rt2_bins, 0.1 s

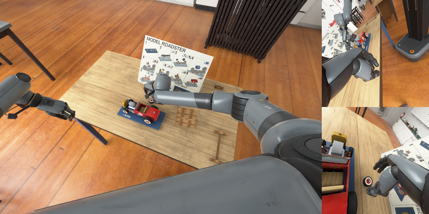R 626 -67 60, -2 -1 -100, 94 35 -2, 62, tips 16 8 123, 27 86 125, 6 86 125, -13 40 67. L 548 387 104, -1 1 -100, 17 98 0, 11, tips 17 -41 123, 25 -68 125, 6 -68 125, -14 -43 56. Base. Head -13 58. Camera 118 -15 735, 52 -12 -85, -22 -98 0

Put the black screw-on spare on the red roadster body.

0 128 128 119 129 128 128 124 128 128 128 128 128 128 128 128 128 128 128 128 128 128 128 128 128 128 227 128 128 128 128 128 128 128 128 128 128 128 128 128 128 128 128 128
